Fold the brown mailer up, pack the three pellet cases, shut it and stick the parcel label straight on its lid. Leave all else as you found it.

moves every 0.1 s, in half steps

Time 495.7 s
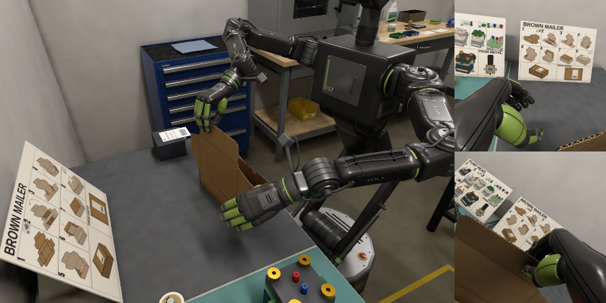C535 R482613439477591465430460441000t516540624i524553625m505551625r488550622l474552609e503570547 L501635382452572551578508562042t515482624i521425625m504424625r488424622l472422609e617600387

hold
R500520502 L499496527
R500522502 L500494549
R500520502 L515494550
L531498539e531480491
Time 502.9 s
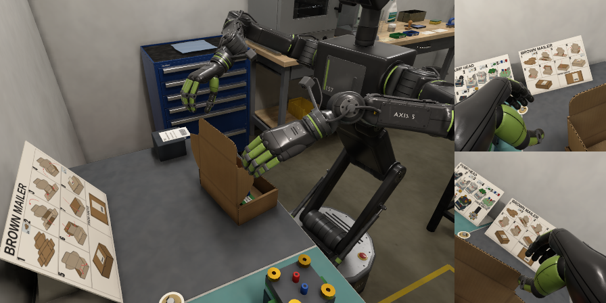C535 R475600448483592464427464443037t515521624i521573625m504573626r488573622l473576609e505565556 L514607392455587520580529553052t514487624i521420625m504419625r487419621l472417610e632582386

R445500581489498486500t500492500i500507500m500507500r500507500l500507500 L476446521467500497500t501500500i500499500m500501500r501500500l501500500e466458511
R445512577488498484500 L466458542473500496500i500501500r500502500e452462514
R447526560488498480500t500497500i500503500m500503500l500503500 L456470562479500496500t501496500i500502500m500501500r500504500l500504500e437466519
R449542539487500476500t500499500 L447486579481498496500t501486498i500507499m500503499
R451558520486502472500t500501500i500499500m500499500r500499500l500499500e492540512 L445494587483498497500t500495500i500505500m500505500r500505500l500503500
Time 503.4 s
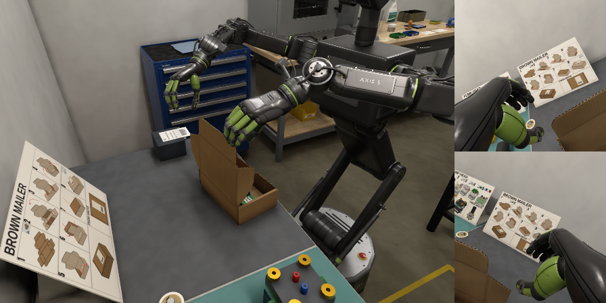C535 R461608463501588453421472446048t515515624i521578625m504579626r488579622l473581609e503574573 L503599406459591500581537546042t516479623i521424625m504421625r487422621l472420610e618572390

R455570507483502469500e489544496 L444494592483498497500l500504500
R457580501483502469500t500504500r500498500l500498500 L457494570487498497500t500496500i500503500m500502500
R459582498485502468500t500508499i500496500m500498499 L481496535494500499500t500502500i500499500
R460580496485502468500t500503500i500499500r500498500l500498500 Li500500501m500501500
R462580494483502469500t501508499i500495499m500496499 Li500499500
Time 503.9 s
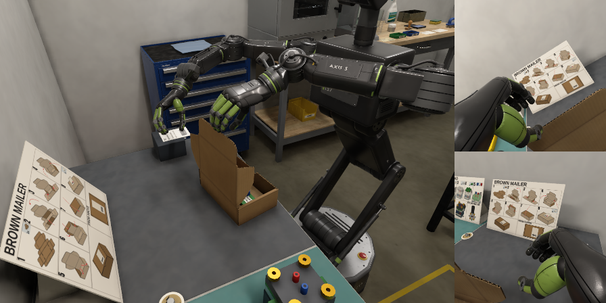C535 R450629463525576441414489450040t515521624i521575625m504576625r488577622l473578609e500590569 L495599417460591492581539543040t515480624i521425626m504425625r488425621l472423610e604568397

R473564496487502476500t500497500i499500500m500499500 L506498499
R488530501i500500501
R498502502i500502501
Rt500498501
hold
